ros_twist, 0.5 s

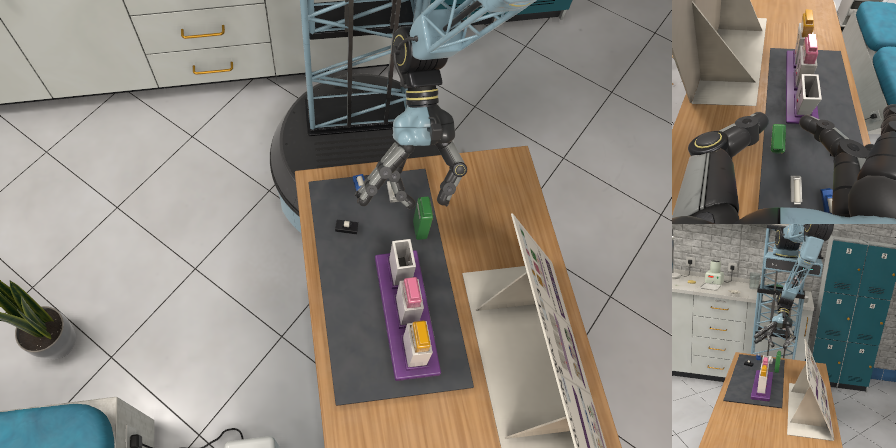R 576 42 170, 74 0 -68, 1 -100 0, 42, tips 0 -33 175, 30 124 157, 0 32 178, -30 123 158. Camera 1148 -178 1229, -45 3 -89, 9 100 -1

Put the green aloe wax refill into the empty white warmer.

twist: {linear: {x: -0.037, y: 0.010, z: -0.020}, angular: {x: 0.00, y: 0.00, z: 0.00}}
gripper: {position: 0.042}
thumb: {thumb_x: 0.000, thumb_y: 0.000, thumb_z: 0.000}
index: {index_x: 0.000, index_y: 0.000, index_z: 0.000}
middle: {middle_x: 0.000, middle_y: 0.000, middle_z: 0.000}
ring: {ring_x: 0.000, ring_y: 0.000, ring_z: 0.000}
